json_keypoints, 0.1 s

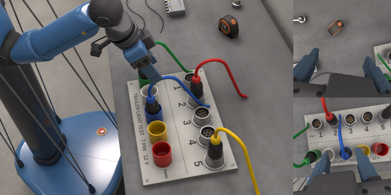R 495 -159 216, 34 17 -93, 45 -89 0, 54. L 571 233 239, 24 0 -97, 0 -100 0, 94. Base. Camera 737 -829 922, -25 61 -75, 96 26 -10
{"right": {"points": [455.1, -179.9, 326.9, 478.5, -126.0, 215.9, 512.2, -191.8, 215.7]}, "left": {"points": [541.7, 232.5, 355.6, 570.4, 175.5, 239.1, 570.7, 289.5, 239.2]}, "base": [0.0, 0.0, 0.000]}

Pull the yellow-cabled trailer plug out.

{"right": {"points": [491.9, -215.0, 325.6, 515.9, -161.9, 214.4, 548.5, -228.3, 214.3]}, "left": {"points": [541.8, 232.7, 355.4, 570.5, 175.7, 238.9, 570.9, 289.7, 239.0]}}
